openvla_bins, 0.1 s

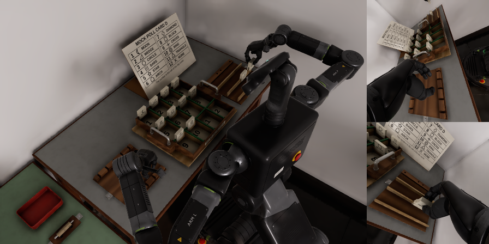R 350 -309 1530, -1 63 77, -79 -48 38, 10, tips 15 35 124, 24 60 125, 6 60 125, -10 43 56, -22 41 51. L -129 183 1126, -1 64 77, -28 74 -61, 30, tips 15 -25 124, 24 -70 125, 7 -69 125, -10 -41 66, -22 -39 60. Base. Camera 1150, 1 -64 -77

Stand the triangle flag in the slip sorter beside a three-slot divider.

113 137 121 128 128 128 0 128 128 128 128 128 128 128 128 128 128 128 128 128 128 128 128 128 128 128 128 128 80 128 128 128 128 128 128 128 128 128 128 128 128 128 128 128 128 128 128
